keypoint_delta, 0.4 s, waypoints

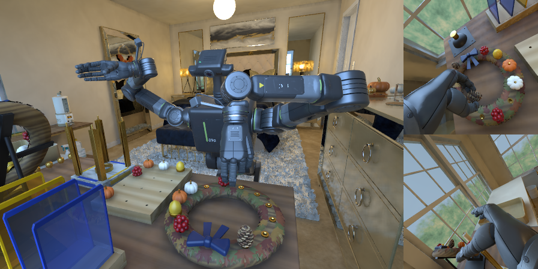R -387 -39 749, -33 18 -93, -94 -15 30, 96, tips 15 -12 123, 21 106 124, 4 106 125, -13 107 122, -28 104 102. L 62 248 479, 4 95 30, 14 -30 94, 27, tips 15 -23 125, 24 -62 125, 6 -67 125, -10 -42 57, -22 -41 52. Base. Camera 357, -1 27 96, 100 4 0

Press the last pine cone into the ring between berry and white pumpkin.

R500500500500500501500500501 L423493540531507467509496503t500492499i499504499m500503499r500500500l500500500
